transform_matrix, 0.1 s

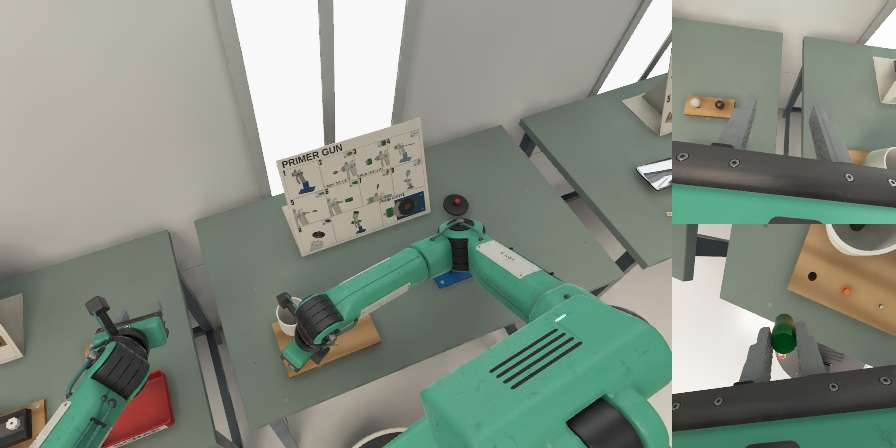R 422 96 157, 6 25 -97, 33 -92 -21, 23. L 616 324 337, 74 -20 -64, -27 -96 0, 53. Base. Camera 114 189 1180, 46 -29 -84, -55 -84 -1
right matrix: 0.943 0.326 0.063 0.422 0.302 -0.921 0.247 0.096 0.139 -0.214 -0.967 0.157; gripper: 0.023
left matrix: 0.621 -0.267 0.737 0.616 -0.172 -0.964 -0.204 0.324 0.765 0.000 -0.644 0.337; gripper: 0.053
base: 0.000 0.000 0.000

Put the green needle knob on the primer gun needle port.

right matrix: 0.904 0.422 0.073 0.397 0.373 -0.859 0.350 0.054 0.210 -0.289 -0.934 0.195; gripper: 0.000
left matrix: 0.621 -0.266 0.737 0.616 -0.173 -0.964 -0.202 0.324 0.764 -0.002 -0.645 0.337
